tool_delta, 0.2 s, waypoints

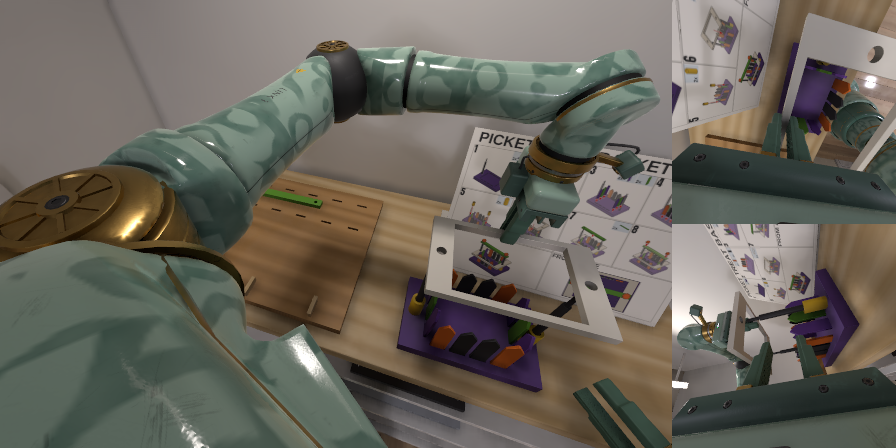R 348 439 100, -29 0 96, 0 100 -1, 34. L 272 342 303, -1 100 0, -31 0 -95, 9. Base. Head 54 47. Camera 1370, 0 73 69, 100 0 0

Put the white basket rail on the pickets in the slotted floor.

R500500500 L498502509500500500491 B500500500
